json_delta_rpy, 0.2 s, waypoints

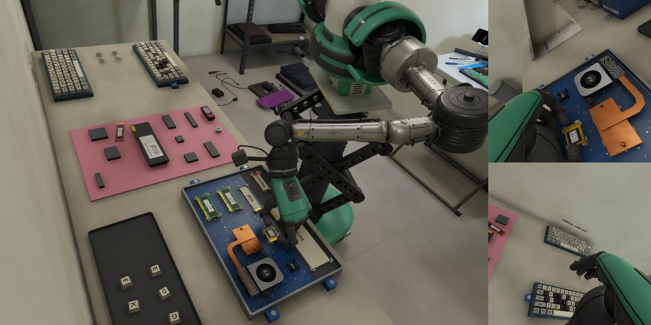R 489 -86 290, 0 0 -100, 100 0 0, 96, tips 15 -12 123, 21 106 124, 4 106 125, -13 107 122, -28 104 102. L 355 538 25, 12 2 -99, 39 -92 3, 17, tips 17 -24 107, 17 -68 108, 6 -44 67, -10 -41 59, -22 -40 54. Base. Camera 568 937 620, -21 -71 -67, -98 16 14

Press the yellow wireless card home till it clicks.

{"right": {"position": {"x": 0.1, "y": -0.1, "z": -0.1}}, "left": {"position": {"x": 1.1, "y": -2.5, "z": 0.5}, "rotation": {"roll": -0.7, "pitch": 4.1, "yaw": -1.5}, "grip": 0.10, "thumb": {"thumb_x": 0.0, "thumb_y": -4.7, "thumb_z": -0.8}, "index": {"index_x": 1.0, "index_y": 5.0, "index_z": 0.0}, "middle": {"middle_x": 0.0, "middle_y": 0.2, "middle_z": 7.1}, "ring": {"ring_x": -0.2, "ring_y": 1.1, "ring_z": 6.8}, "little": {"little_x": 0.7, "little_y": 1.1, "little_z": 6.3}}}
